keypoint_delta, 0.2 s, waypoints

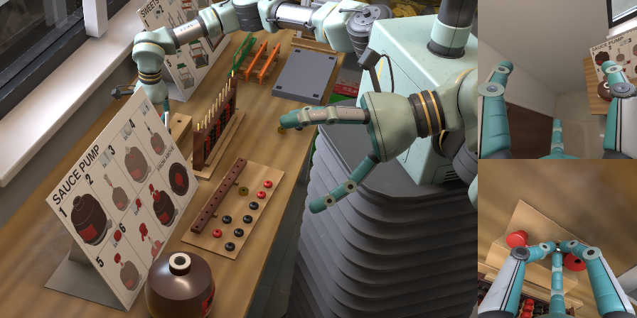R -175 1044 1410, 0 100 0, 22 0 98, 9, tips 0 -12 146, 11 6 147, -11 6 146. L 118 523 673, -93 37 -3, 0 7 100, 142, tips 0 82 147, 71 -41 147, -71 -41 147. Base. Camera 1079, 4 63 77, 100 -6 0

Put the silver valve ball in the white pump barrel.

R504463498495500513491499495t500504498i494496497m506497497 L500500500500500500500500500 B500500500
